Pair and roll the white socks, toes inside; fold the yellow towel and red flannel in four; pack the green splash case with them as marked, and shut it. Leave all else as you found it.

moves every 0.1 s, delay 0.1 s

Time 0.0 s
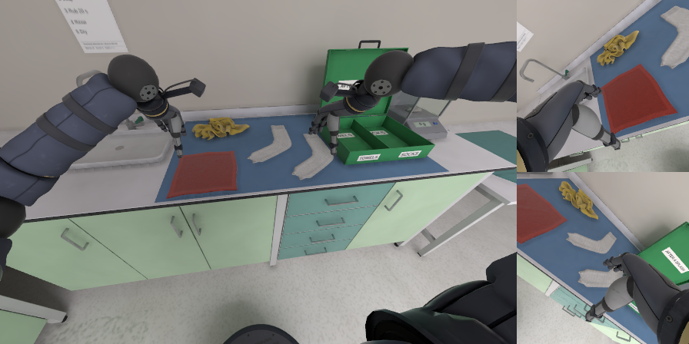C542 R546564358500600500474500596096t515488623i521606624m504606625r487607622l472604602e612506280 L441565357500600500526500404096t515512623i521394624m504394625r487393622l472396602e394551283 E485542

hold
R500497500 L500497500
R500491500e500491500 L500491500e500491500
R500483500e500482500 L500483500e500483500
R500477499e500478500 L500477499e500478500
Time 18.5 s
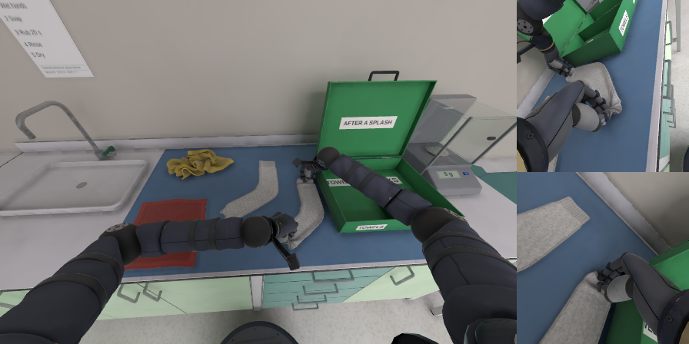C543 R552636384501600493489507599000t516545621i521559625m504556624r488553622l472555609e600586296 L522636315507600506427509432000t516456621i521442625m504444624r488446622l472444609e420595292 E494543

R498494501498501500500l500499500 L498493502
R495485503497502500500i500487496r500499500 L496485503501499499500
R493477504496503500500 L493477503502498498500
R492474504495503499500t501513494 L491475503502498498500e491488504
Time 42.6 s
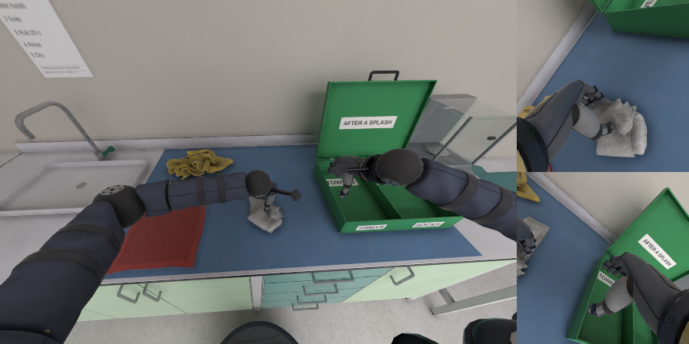C543 R562597343499599514494486599080t515499624i521594625m503595625r487595622l472596607e630563266 L509627345501600502468502405041t515481624i521425625m504424625r487424622l472422610e420575302 E494543

L500478498517500495500t500507500i500494500m500495500r500494500l500494499
L500484499511500497500
L500491500506500498500
hold
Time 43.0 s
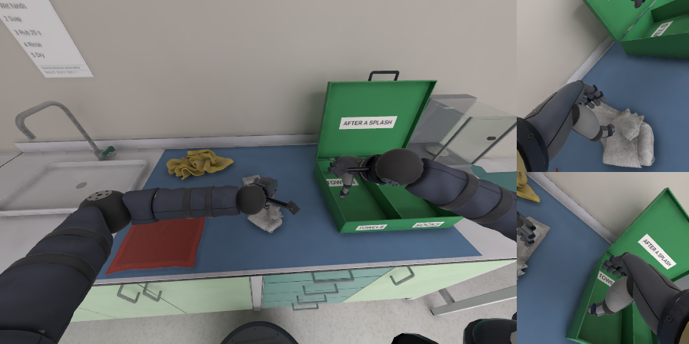C543 R562597343500599514495486599080t515499624i521594625m503595625r487595622l472596607e630563266 L509620345507597523469524408052t515487624i521419625m504419625r487419622l472417609e417576301 E494543

hold
L498500500500501500500
R498500499500501500500 L492498502499502500500e491493499
R496500498501503500500 L483495504498503501500t500499500i500501500m500501500r500501500l500501500e482488497
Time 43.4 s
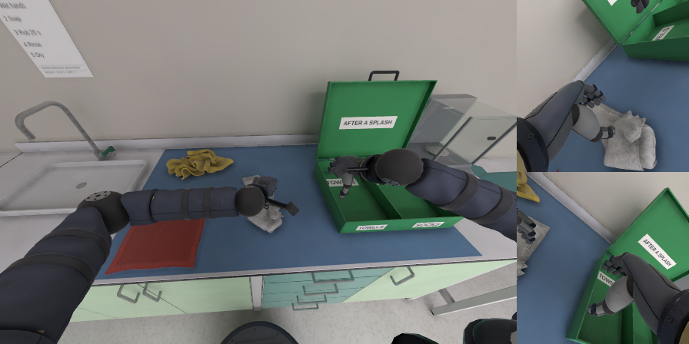C543 R562597343500599514495486599080t515499624i521594625m503595625r487595622l472596607e630563266 L509619345508597525469526409055t515488624i521418625m504419625r487418622l472416609e416576300 E494543

R493501497501505500500 L468491507497505502500e469484492
R490502496501507500500 L455489510496508502500t500498500m501500500r500502500l500502500e459479486
R488501496501509500500 L447487513496510502500t501494500i500502500m500501500e453475480
R487501495502509500500 L445485513495510502500t500499500i500501500m500500501r500502500e456474477
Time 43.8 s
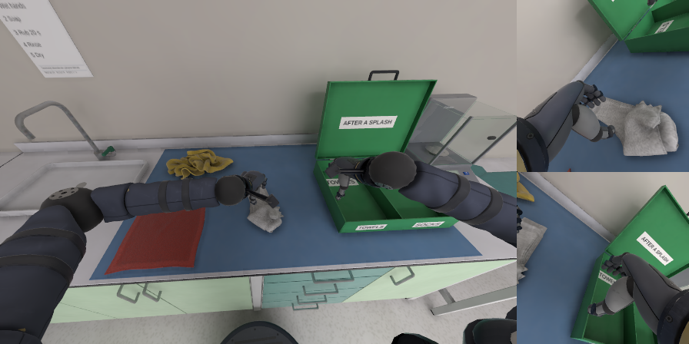C543 R558597341501599515503485599080t515499624i521594625m503595625r487595622l472596607e627567272 L493615348508598519459520411053t515487624i521419625m504419625r487419622l472417609e398566294 E494543

R486503494502509500500 L445487512495508502500t500496500i500503500m500502500e462477476
R483503493502510499500 L446488512496505501500t500501500i499500500m500501500l500501500e466479475
R478504493503511499500 L446492512497502501500i500501500m500502499e472485476
R473504493503511499500 L445495511497499502500t500500501m500501500r500501500l500502500e476487477
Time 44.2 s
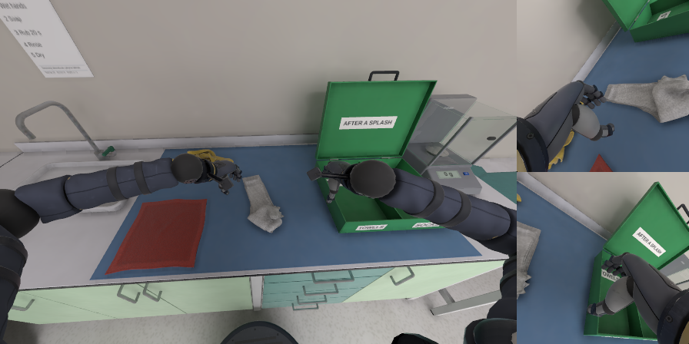C543 R553598339503598518516482597080t515499624i521594625m503595625r487595622l472596607e622572278 L472610353507599513450515415048t515484624i521421625m504420625r487420622l472418609e386559286 E494543

R471505492503511498500e463519535 L444497510497498502500t500500501i500501500m500501500
R470505492503511499500e464500537 L446496510498497501500t500499500r500501500
R473503493503509499500e474466539 L455497508498497501500i500501500m500501500r500501500
R480503494502507499500e479443536 L464498506498498501500
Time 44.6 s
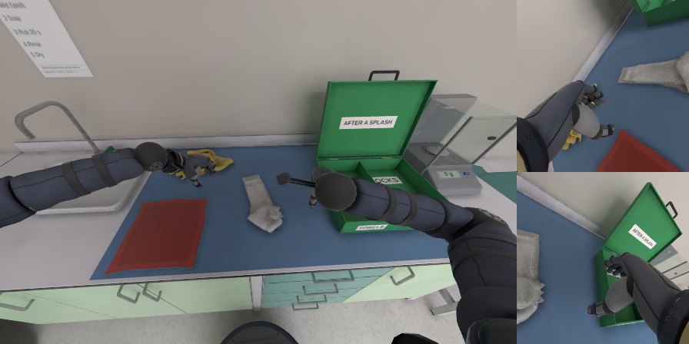C543 R541600336507597522532477592080t515499624i521594625m503595625r487595622l472596607e607578293 L448608358505599509452511413048t515484625i521422625m504422625r487421622l472420609e377554276 E494543

R487503495501507499500e479442529 L469498505499498501500
R490503496501507500500e478456521 L474498505499498501500
R491501496501505500500e480468515 L479499504
R494501497e486483508 L488500502
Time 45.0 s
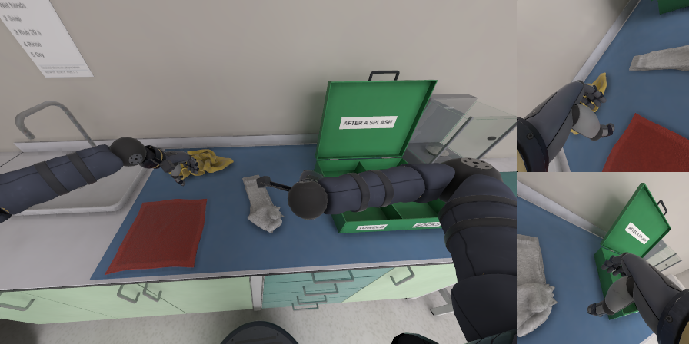C543 R534602334511596524541473587080t515499624i521594625m503595625r487595622l472596607e598556307 L434607360504600507455508411047t515484624i521422625m504422625r487422622l472420609e373553271 E494543

R498501499500501499500e493494504
hold
L501499500
L501499500t500502500i500499500m500499500r500499500l501499500
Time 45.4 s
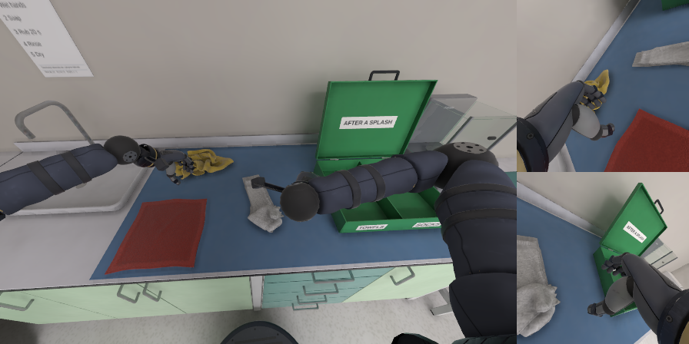C543 R532602333513596525543472586080t515499624i521594625m503595625r487595622l472596607e594551309 L430607361504600507455508411047t515484624i521422625m504422625r487422622l472420609e372553270 E494543

R502499500500499500500 L506500497500501500500
R504499501499497501500e509493495 L515502494501504500500t500503500i500498500m500497500r500497500l500498500
R510498502499495501500e515483490 L530503489502508499500t500505500i500495500m500495500r500495500l500498501
R515498503499493500500e521479486 L544505484503511498500t500502500i500498500m500498500r500498500l500498500
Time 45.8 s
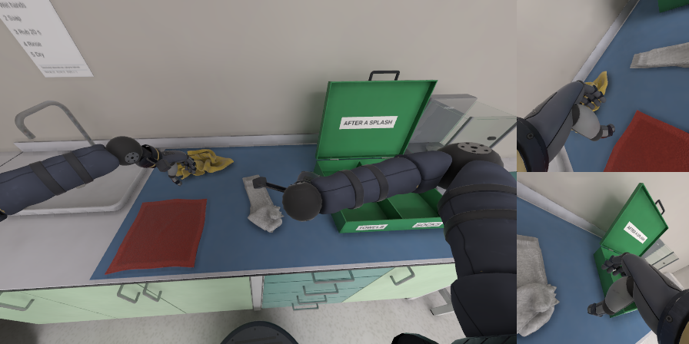C543 R533602334512596524542473587080t515499624i521594625m503595625r487595622l472596607e596550308 L434607359504600507452508412050t515486624i521421625m504421625r487421622l473418609e373553271 E494543

R517497503499492500500e526487481 L552506481503513497500t500508500i500492500m500492500r500492500l500492500
R517496503499492501500e530494477 L555505480503514497500t500502500i500498500m500498500r500498500l500497500
R518497503499492501500e531497474 L555506480503514497500t500510500i500491500m500491500r500491500l501495499
R518497504499491500500 L555505480504514497500t500502500i500498500m500498500r500498500l500499500
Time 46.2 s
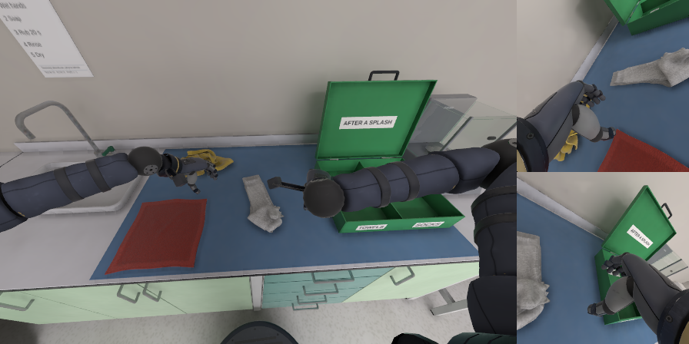C543 R541600335508597524530475592080t515499624i521594625m503595625r487595622l472596607e610543297 L458609351510599511435515425062t515492624i521415625m504414625r487414622l472412610e378556277 E494543

R517497504499491500500 L555507479503514497500t500510500i500490500m500490500r500490500l500493498
R517497504499492501500 L554508480503513496500t500503500i500497500m500497500r500497500l499493498
R518497505499492501500 L553511481503512496500t500510500i500490500m500490500r500490499l499490496
R518497506499491500500 L552513481503511496500t500504500i500497500m500497500r500497499l499495498
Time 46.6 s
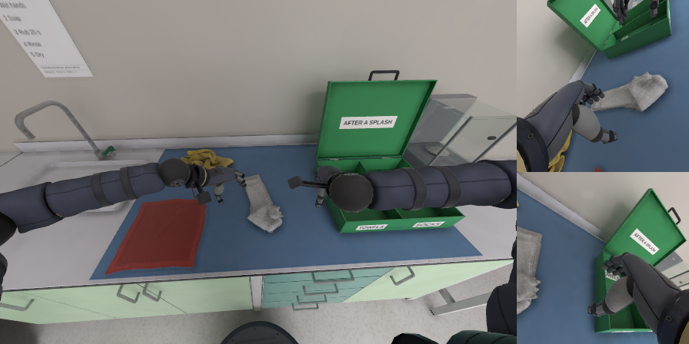C543 R548599337504597523518477595080t515499624i521594625m504595625r487595622l472596607e621544284 L482613342517598513423522441078t515500625i521406626m504407625r487406622l473407608e386563285 E494543

R518498506498491500500 L551513481503510496500t500510499i500490499m500489500r500490500l500491496
R516498505498492500500 L548512483502509496500t500504500i500497500m500496500r500496500l500496498e526517516
R512498504499494501500 L537510487502507497500t500507499i500494499m500493500r500494500l500494497e523512513
R508499503500496501500 L523507491501504498500r500496500
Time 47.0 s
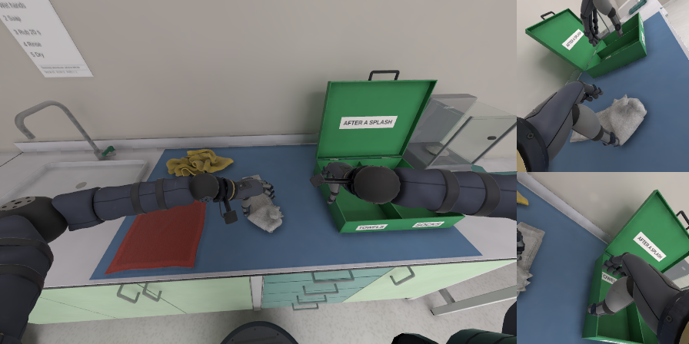C543 R555598339502598521507479597080t515499624i521594625m503595625r487595622l472596607e627545275 L502618335524596513416527452096t515508624i521397625m504397626r487397622l472399604e395569291 E494543

R504499501500498500500 L511504495500502499500i500497499
hold
hold
hold
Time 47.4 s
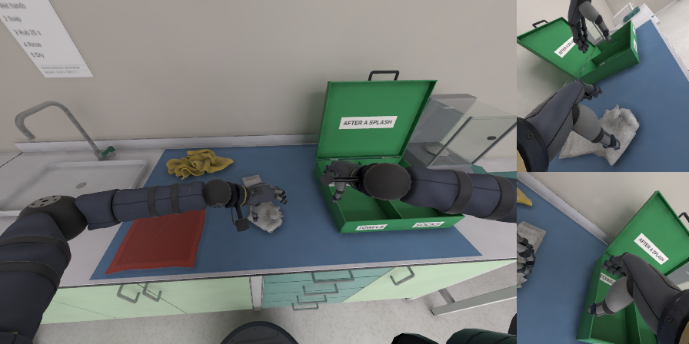C543 R557598340501598521503479598080t515499624i521594625m503595625r487595622l472596607e629546271 L509620333526596513415529456096t515512623i521394624m504394626r487393622l472396603e399571293 E494543

hold
hold
hold
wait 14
L501507500500502501500
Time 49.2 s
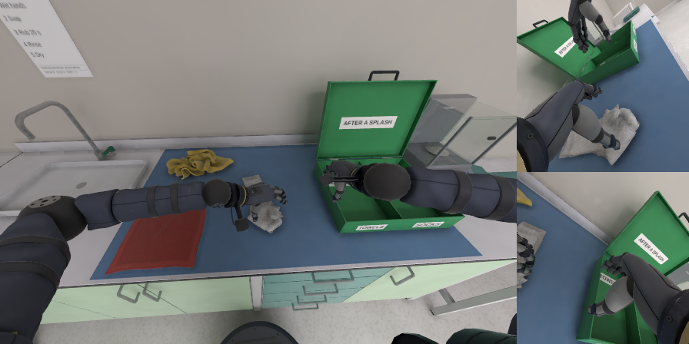C543 R557598340501598521503479598080t515499624i521594625m503595625r487595622l472596607e629546271 L509620333526596513415529456096t515512623i521394624m504394626r487393622l472396603e399571293 E494543

L501515499500503501500
L501522499499503502500
L500526499499503502500
L500521499
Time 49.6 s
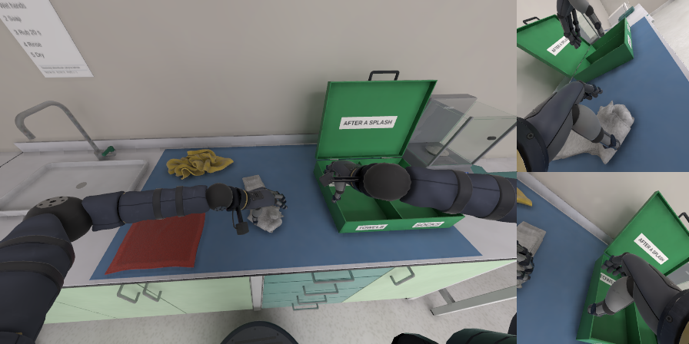C543 R557598340501598521503479598080t515499624i521594625m503595625r487595622l472596607e629546271 L509627332524596511413527459096t515512623i521394624m504394626r487393622l472396603e401573294 E494543

L500514500
L500508500500500501500
L501504500499500502500
L503502501498500504500
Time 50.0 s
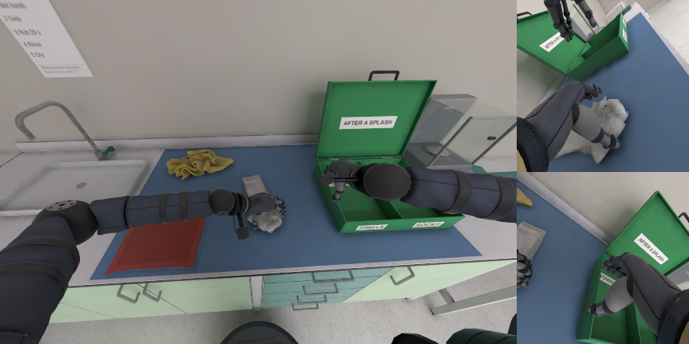C543 R557598340501598521503479598080t515499624i521594625m503595625r487595622l472596607e629546271 L509633332523597511412525460096t515512623i521394624m504394626r487393622l472396603e402576294 E494543

L505503503497500506500
L506503503497500508500
L507504502496500508500
L505503502497500506500
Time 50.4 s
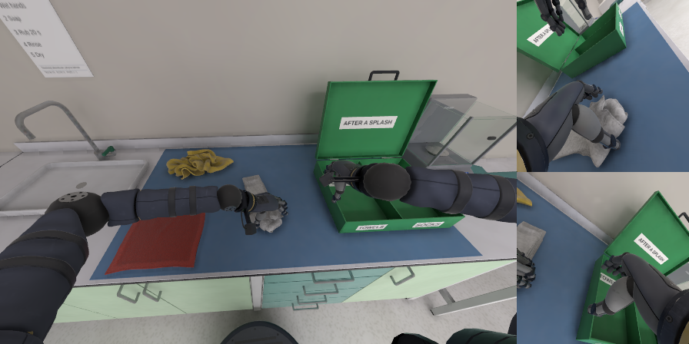C543 R557598340501598521503479598080t515499624i521594625m503595625r487595622l472596607e629546271 L511634333513599506410515459096t515512623i521394624m504394626r487393622l472396603e407573297 E494543

L503502501498500504500t500499501i500501501r500501500
hold
Lt500497501i500502501m500503500r500503500l500501501
L499500500
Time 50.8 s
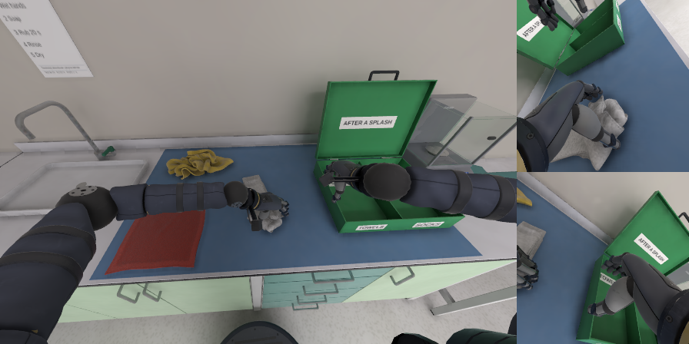C543 R557598340501598521503479598080t515499624i521594625m503595625r487595622l472596607e629546271 L512635333508600503409509459096t515512623i521396624m504394626r487394622l472396603e411571300 E494543

L499500500t500495501i500504501m500503500r500503500l500503502
L499500499501500499500t500493502i500505501m500499500r500506500l500505502
L499499499t500486503i500507502m500501500r500506500
L498499499t501479503i500510502m500504501
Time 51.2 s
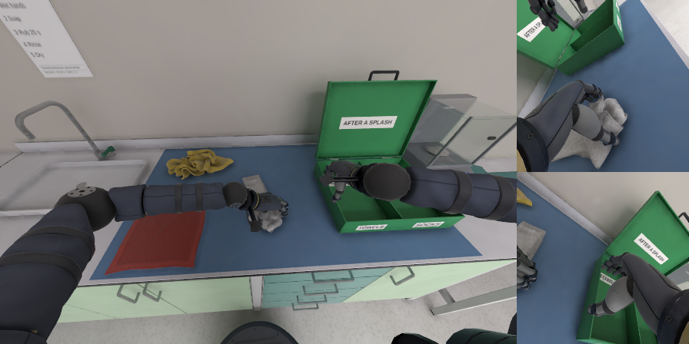C543 R557598340501598521503479598080t515499624i521594625m503595625r487595622l472596607e629546271 L511635333509600504409510459093t515506625i521400626m504397626r487400622l472402606e410571299 E494543

L498500500500500499500t501478502i499511502m500506501
Lt501484500
L499501499500500499500i500504500m500503500r500501500l499497499
L499501499501500499500t500494499r500502500l499498499
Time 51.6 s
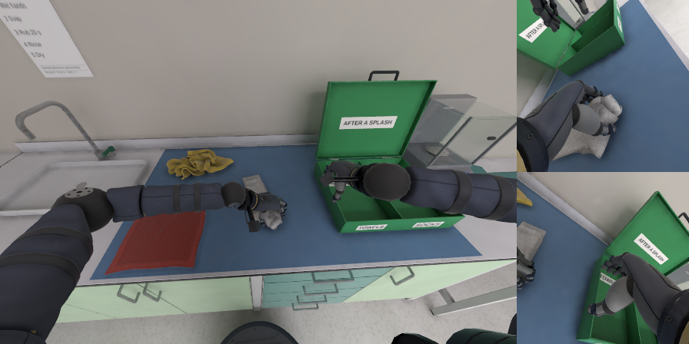C543 R557598340501598521503479598080t515499624i521594625m503595625r487595622l472596607e629546271 L511635333510599504409511459062t515484627i520412628m504402627r487403622l473405607e409572299 E494543

L499501499501500499500t500495499i500502499m500503499r500503500l500499500
L499501499501500498500t500495498i500503499m500503499r500504500l500502501
L499500500t500494498i500504499m500504499r500504500l500503501
L499500500501500498500t501488496i500513497m500513499r500510500l500509502
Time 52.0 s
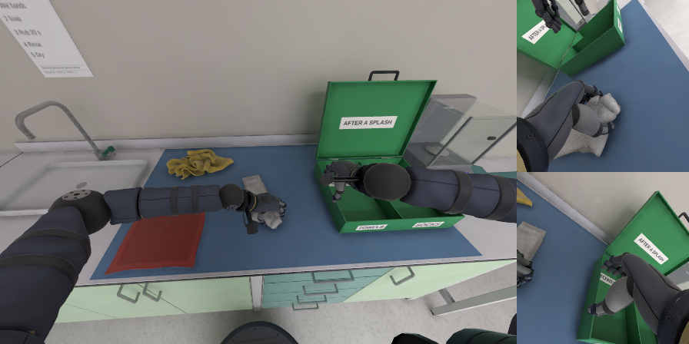C543 R557598340501598521503479598080t515499624i521594625m503595625r487595622l472596607e629546271 L510635333512599506410513459054t515480625i521415627m504406625r487406622l472405607e408572298 E494543

L498500499501500497500t500493498i500509498r500513500l500510502
L498500499501500497500t500501499i500503499m500507500r500509500l500506501
L498499499501500498500t499511501i500496500m500502500l500503500
L499499499501500498500t499515501i500494500r500499500l500501500
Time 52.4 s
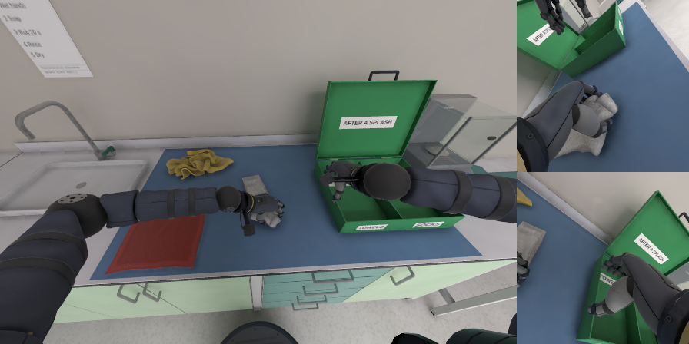C543 R557598340501598521503479598080t515499624i521594625m503595625r487595622l472596607e629546271 L510635333516599507410517459039t516474623i521424625m504417625r487418622l472415609e406574297 E494543

L499500500501500498500t500510501i500498500m500503500r500502500l500503500
L498500500501500497500
L498500499501500497500t500499500i500503500m500503500r500504500l500504500
L498500498502500497500t500496500i500502500m500501500r500505500l500505500
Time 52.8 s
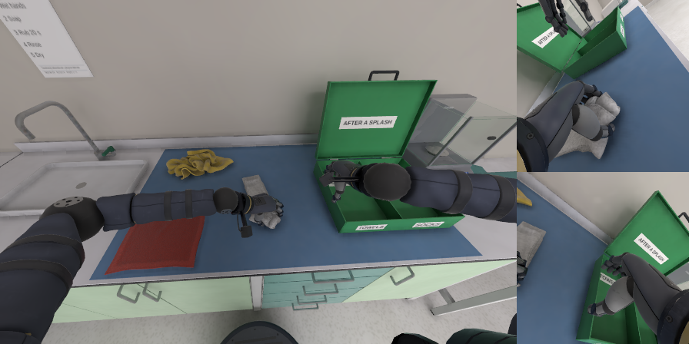C543 R557598340501598521503479598080t515499624i521594625m503595625r487595622l472596607e629546271 L509635332520598509411522460049t515484624i521421625m504420625r487420622l472419609e404575295 E494543

L497500498502500496500t500488499i500506500m500502500
L497501499502500494500t501480496i500509499m500504499r500503500l500503500
L498501500503500493500t501480496i500511499m500506499r500503500l500503500
L498500499503500493500t501485496i500510498m500507499r500505500l500505500
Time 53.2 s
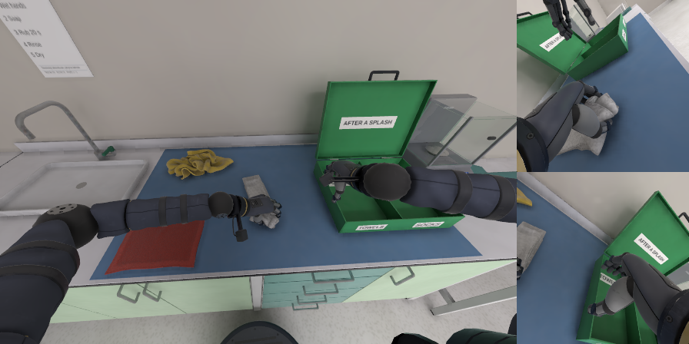C543 R557598340501598521503479598080t515499624i521594625m503595625r487595622l472596607e629546271 L509635332526596512413529461029t516470622i521428625m504423624r487424622l472423609e401577293 E494543

L497500498503500493500t501490498i500508499m500507500r500506500l500506500
L498500499504500493500t501492498i500507499m500506500r500506500l500505500
L497500499504500493500i500506499m500505499r500505500l500505500
L498500498503500493500t501493498i500507499m500505499r500505500l500504500
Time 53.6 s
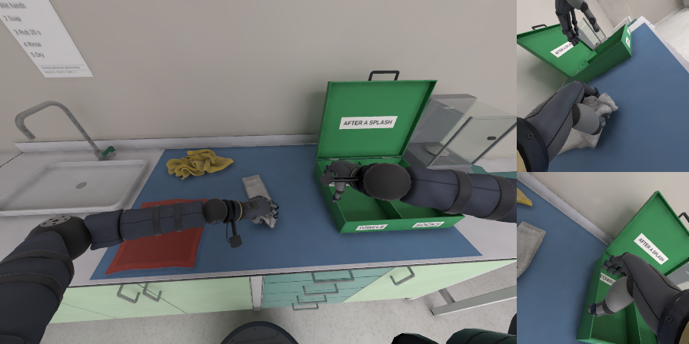C543 R557598340501598521503479598080t515499624i521594625m503595625r487595622l472596607e629546271 L508635332536592517416540462013t516460620i521435624m504430624r487431622l472429609e398582288 E494543

L498500499503500493500t501493498m500505499l500504500
L497501499503500493500t501492498i500507499r500503500
L497501499503500493500i500507498m500504500r500503500l500503500
L498501499503500494500t501491497i500508497m500504499r500503500
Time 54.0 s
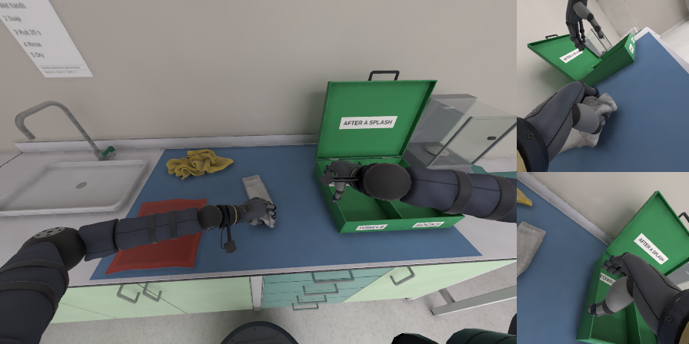C543 R557598340501598521503479598080t515499624i521594625m503595625r487595622l472596607e629546271 L507635331546587521421550464009t516459621i521437625m504433624r487435622l472434609e395586284 E494543

L498500499502500495500i499509498m500505499l500502500
L499500499501500497500t501491497r500502499
Ll501501500
Lt501489496i500509497m500505499r500502500l501502500
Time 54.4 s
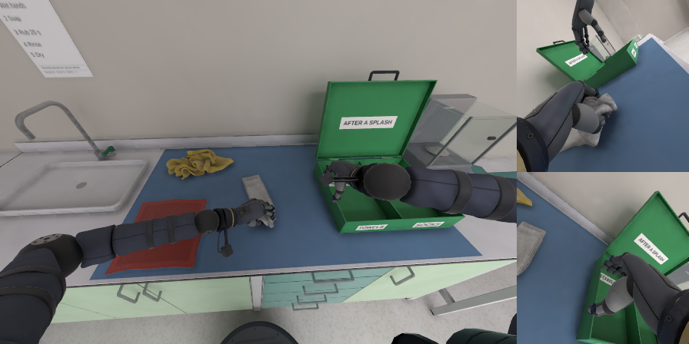C543 R557598340501598521503479598080t515499624i521594625m503595625r487595622l472596607e629546271 L507635331551583523424556466008t516459621i521437625m504435624r487438622l472436609e394588281 E494543

Li500510497r500502500
Lr500503500
Ll500501500
hold
Lt501488496
hold
Lm501505499
Li499511496m501506498r500502500l500501500
Lt501488495
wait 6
L502499495499497500500
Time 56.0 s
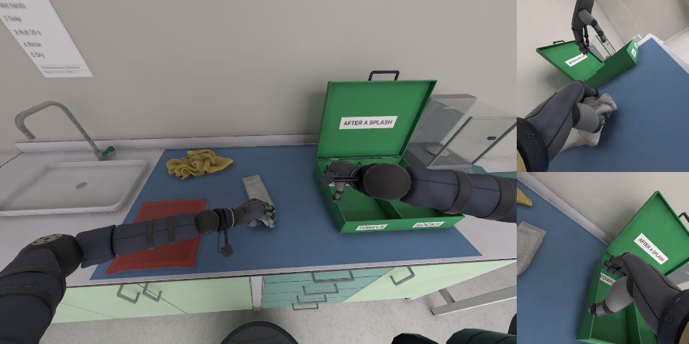C543 R557598340501598521503479598080t515499624i521594625m503595625r487595622l472596607e629546271 L507635331551583523424556466007t516459622i520437625m504436625r487440622l473439609e394588281 E494543

L501498490498493502500
L500497484497487504500e507548460
L499495480496481506500e516553455
L499494478495477507500i500511497e524549458
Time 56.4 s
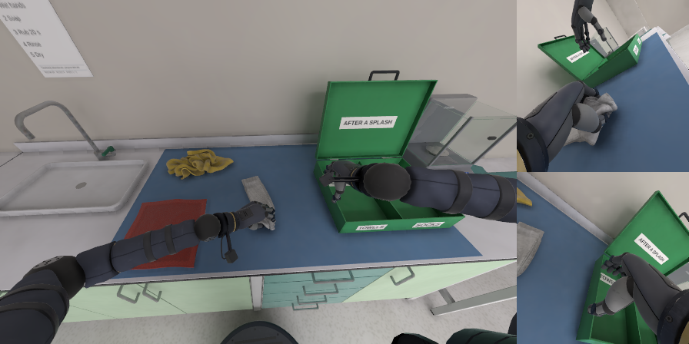C543 R557598340501598521503479598080t515499624i521594625m503595625r487595622l472596607e629546271 L507634327546585525427552457007t516459622i520438625m504436625r487440622l473440609e395601271 E494543

L499493480494476508500
L499492487491476509500
L500491496488477510500t502487495l500501500
L500490505484478511500r500502499
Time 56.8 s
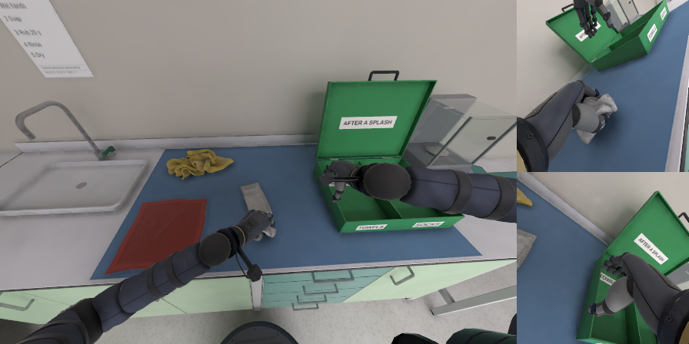C543 R557598340501598521503479598080t515499624i521594625m503595625r487595622l472596607e629546271 L505632319525592528442538428007t515459622i521438625m504436625r487440622l473440609e407618258 E494543

L500489511480479511500m500506498e545495538
L499490515477479510500e543487541
L498491518476479508500e537481541
L497492519476479506500i500510497e526472542
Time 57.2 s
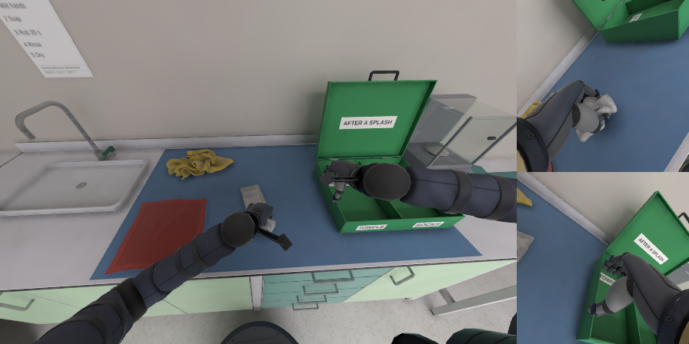C543 R557598340501598521503479598080t515499624i521594625m503595625r487595622l472596607e629546271 L504628322505600505466506406007t514460622i521439625m504437625r487441622l473440609e426618271 E494543

L495493520476479505500e517465542
L494495520475480504500t503485494e511463538
L494498520474482503500r501502500e508464532
L495501520473485500500e506465527
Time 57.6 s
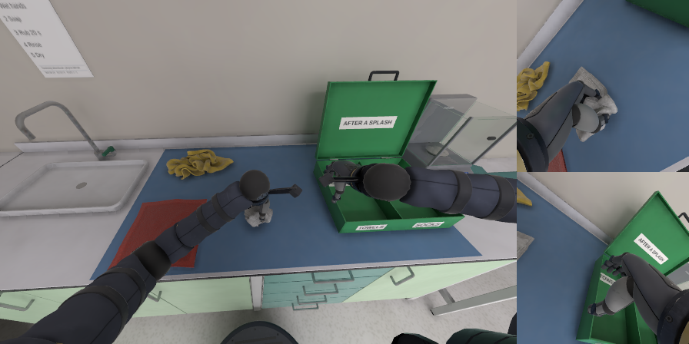C543 R557598340501598521503479598080t515499624i521594625m503595625r487595622l472596607e629546271 L502625330502593464500464407007t514460622i522440625m504437625r487441622l473440609e435600292 E494543

L495505519472488498500e506467523
L495509519473491497500e510469519
L496511518475494496500e515471516
L497509513481497496500e515476512
